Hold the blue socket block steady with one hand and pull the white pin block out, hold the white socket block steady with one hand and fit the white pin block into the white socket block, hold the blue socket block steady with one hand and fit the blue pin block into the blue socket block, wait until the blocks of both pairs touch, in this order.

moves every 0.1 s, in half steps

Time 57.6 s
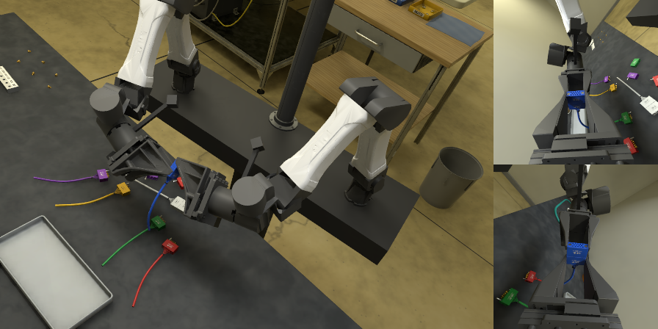C545 R498671392563520425462424448031 L499666398413517546543572554031

R516480515491488498500 L492518484500490490500
R503494502497498498500 L500504500501500498500
R493506492502506501500 L509492512500508503500
R498502493 L507494508500506503500
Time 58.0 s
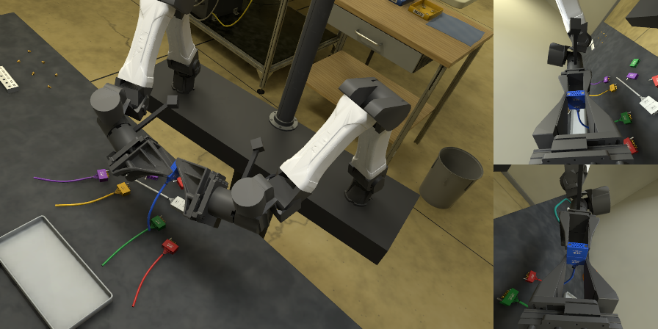C545 R497671392561521424461424448031 L500665398414517548544573553031

R502496497497500500500 L502498501500502500500
R503496500 L500500500501500498500
R502496501
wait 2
R500496500497500500519
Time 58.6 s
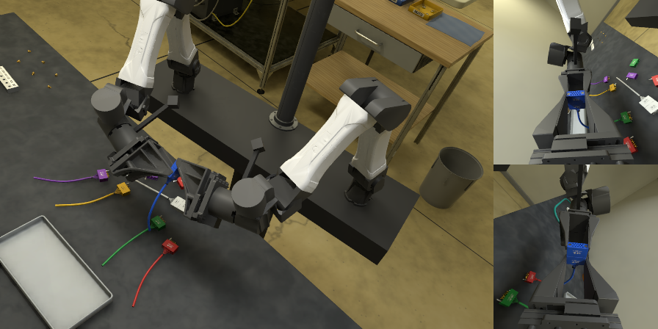C545 R498671392561520424461424448031 L500665398414517548544572553031

hold
R503496500
R503498500500498500500
R495498506
